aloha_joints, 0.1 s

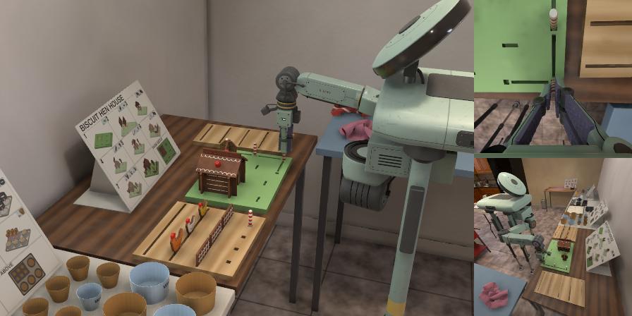R joints 102 102 -80 99 -76 98 -2, 545 -386 66, 0 1 -100, 3 -100 -1, 6. Torso joints 557. Base. Camera 116 1370 926, 29 -85 -45, -95 -33 1
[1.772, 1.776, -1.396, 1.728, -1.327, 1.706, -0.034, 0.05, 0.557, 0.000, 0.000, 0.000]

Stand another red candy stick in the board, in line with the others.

[1.774, 1.769, -1.404, 1.735, -1.335, 1.698, -0.032, 0.04, 0.557, 0.000, 0.000, 0.000]
